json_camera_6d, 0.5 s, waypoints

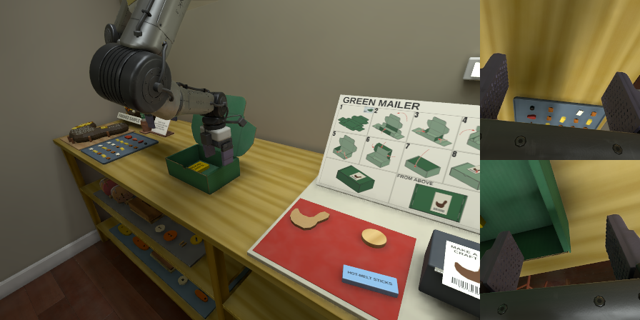R -71 -12 819, 7 89 45, 68 29 -67, 82. L -313 -158 1011, 8 89 45, -65 39 -65, 94. Base. Camera 478, -7 -89 -45
{"right": {"position": [-0.071, -0.012, 0.819], "rotation": [0.729, -0.359, 0.583, 0.680, 0.287, -0.675], "gripper": 0.082}, "left": {"position": [-0.313, -0.158, 1.011], "rotation": [0.752, 0.246, -0.611, -0.655, 0.385, -0.650], "gripper": 0.094}, "base": [0.000, 0.000, 0.000]}

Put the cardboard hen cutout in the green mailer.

{"right": {"position": [0.042, 0.051, 0.692], "rotation": [0.832, -0.308, 0.462, 0.549, 0.340, -0.763], "gripper": 0.091}, "left": {"position": [-0.313, -0.157, 1.011], "rotation": [0.752, 0.247, -0.611, -0.655, 0.386, -0.650], "gripper": 0.094}, "base": [0.000, 0.000, 0.000]}
